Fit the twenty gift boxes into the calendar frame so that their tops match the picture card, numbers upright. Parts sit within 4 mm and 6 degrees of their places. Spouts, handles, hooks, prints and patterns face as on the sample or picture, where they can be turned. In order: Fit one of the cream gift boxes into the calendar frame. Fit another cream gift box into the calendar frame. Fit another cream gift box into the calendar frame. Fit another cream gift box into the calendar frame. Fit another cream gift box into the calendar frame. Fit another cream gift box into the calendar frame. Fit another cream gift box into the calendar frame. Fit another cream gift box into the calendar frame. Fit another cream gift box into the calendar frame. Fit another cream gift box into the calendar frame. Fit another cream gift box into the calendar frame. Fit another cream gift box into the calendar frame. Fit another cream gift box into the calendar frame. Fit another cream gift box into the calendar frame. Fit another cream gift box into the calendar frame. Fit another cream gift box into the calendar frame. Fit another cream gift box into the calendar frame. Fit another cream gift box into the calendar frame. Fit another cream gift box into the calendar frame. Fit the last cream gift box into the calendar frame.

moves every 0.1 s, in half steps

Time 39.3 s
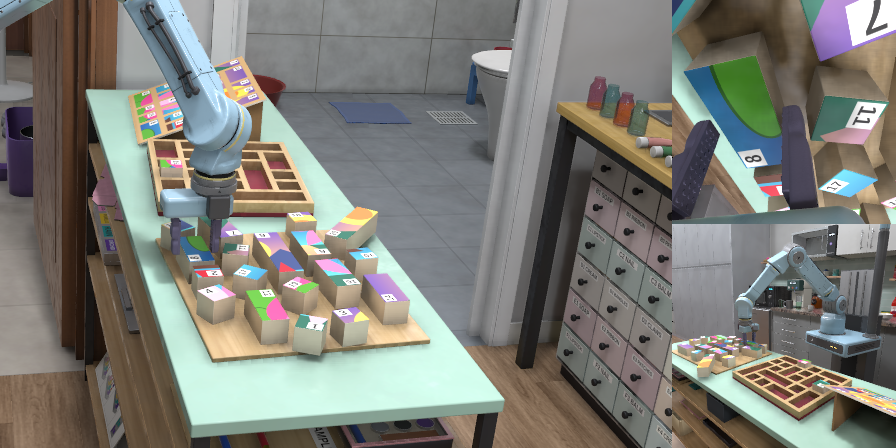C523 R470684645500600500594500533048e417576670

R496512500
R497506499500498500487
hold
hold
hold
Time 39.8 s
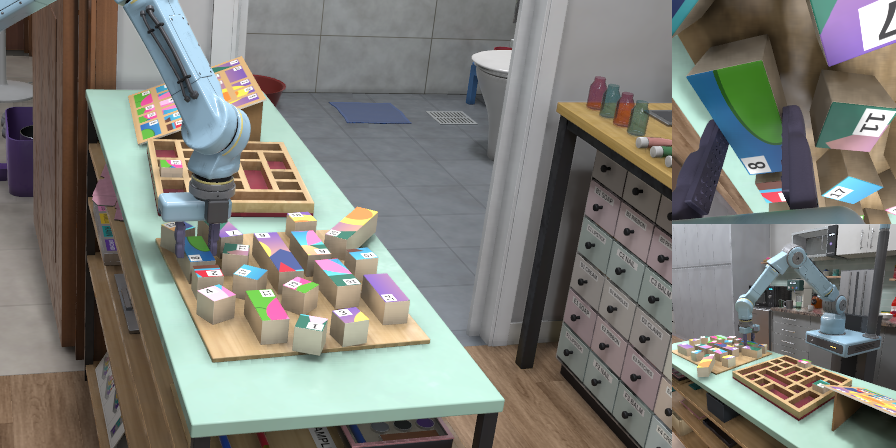C523 R469685645500600500594500534039e418576669

R500500500500500500494
hold
R500498500
R500492500
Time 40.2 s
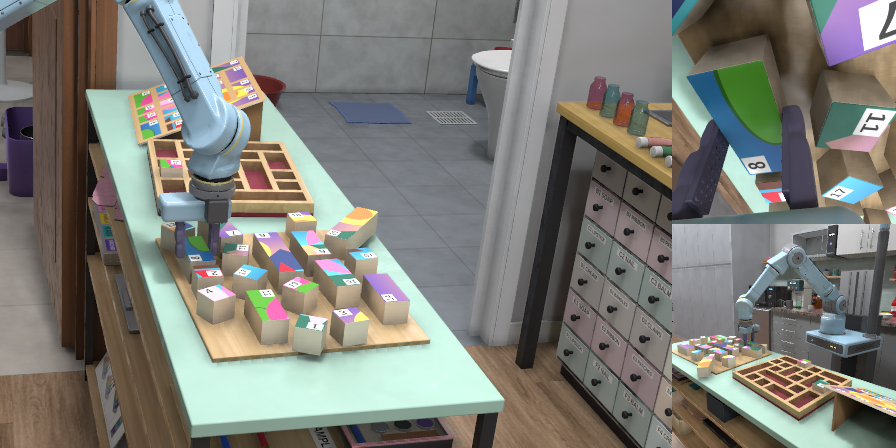C523 R469685645500600500594500534039e417576669

R500480500
R500458500
R500438500
R498438505500494500500
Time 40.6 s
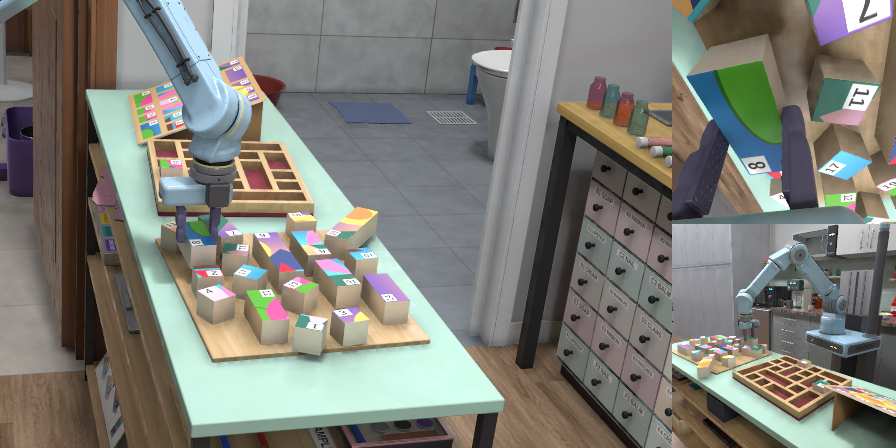C523 R469677645500600500594500534039e414572670

R495454513500484500500
R489474528500466500500
R484490541500448500500
R481498552500434500500
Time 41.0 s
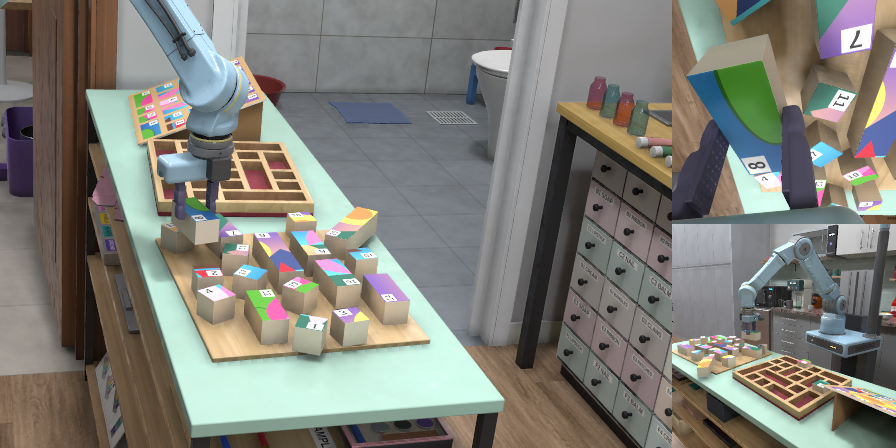C523 R467671650500600500583500555038e409566671

R478500560500426500500
R478498560500426500500
R476500561500424500500
R475500559500424500500
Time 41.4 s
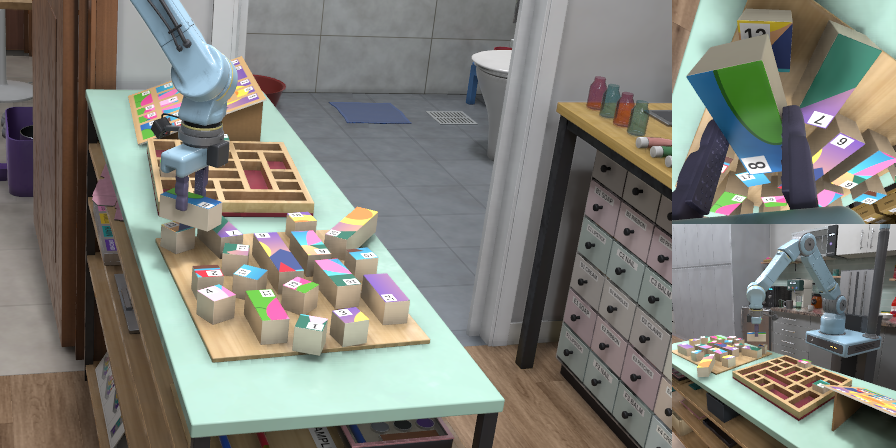C523 R462671663500600500540500592038e405562672

R475500559501424502500
R478498560500424500500e486490513
R478500560500424500500
R476500561500424500500
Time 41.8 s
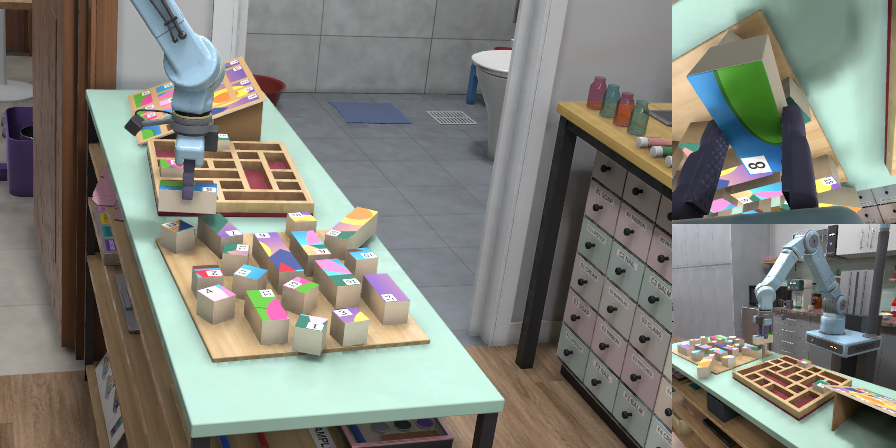C523 R457671676500600500483500599038e402560674

R477498558500424500500
R477498558500426500500
R478500560500424500500
R478500560500424500500
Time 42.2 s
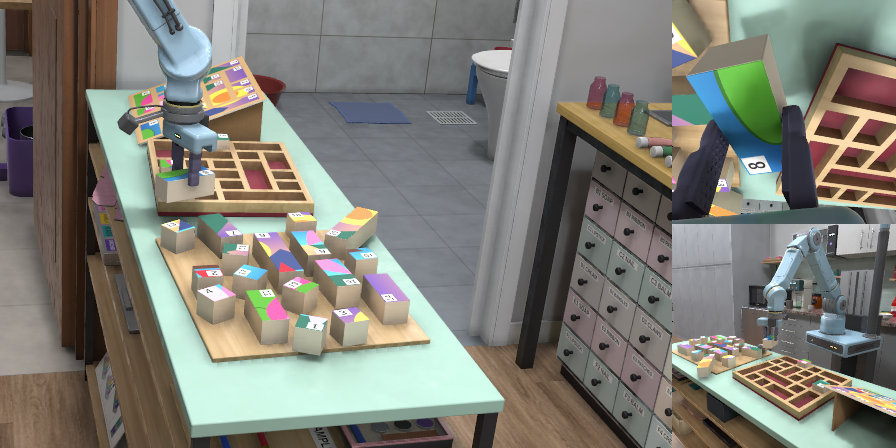C523 R452671689500600500432500573038e400558675

R478498560500424500500
R478498560500424500500
R478500560500424500500
R477500558500428500500
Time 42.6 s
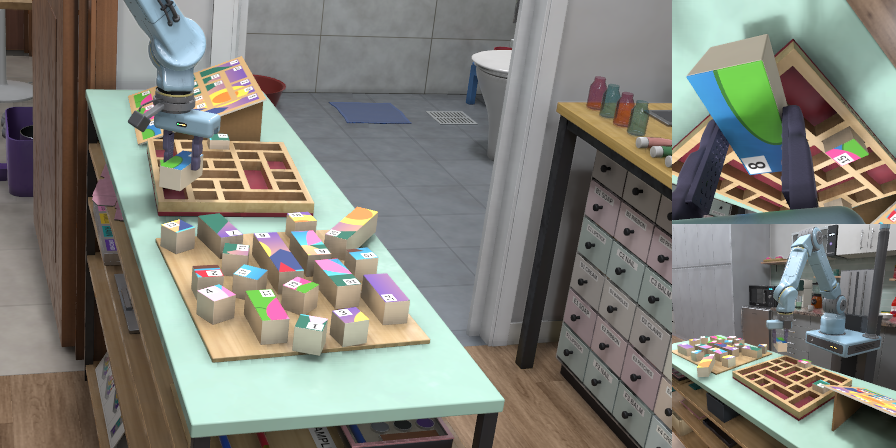C523 R447671702500600499403500523038e399558677

R479502553503432501500
R483510542503446501500
R490520529500464500500
R494530516500482500500
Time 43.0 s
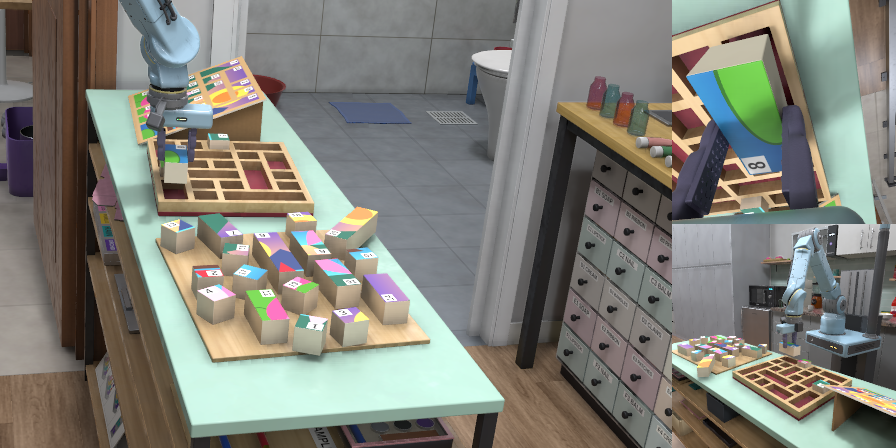C523 R443673712500600500402500483038e401560679

R498534505500492500500
R500528500
R500516500
hold
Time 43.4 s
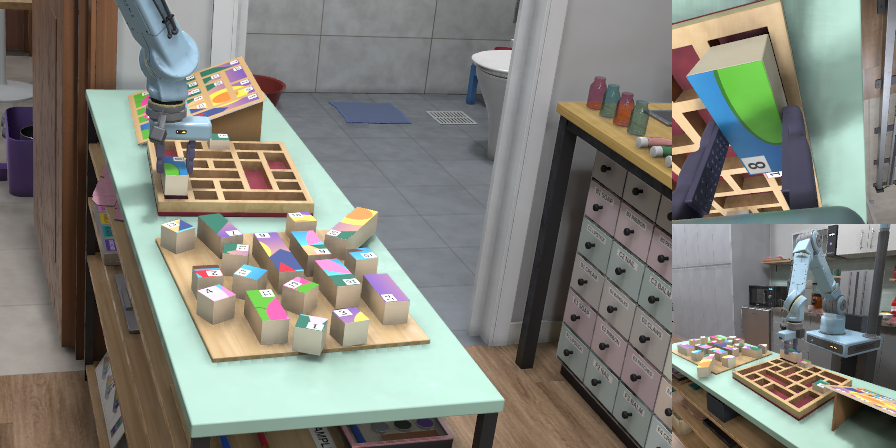C523 R442679712500600500402500479038e404563681

hold
hold
hold
R504500498
R504502498
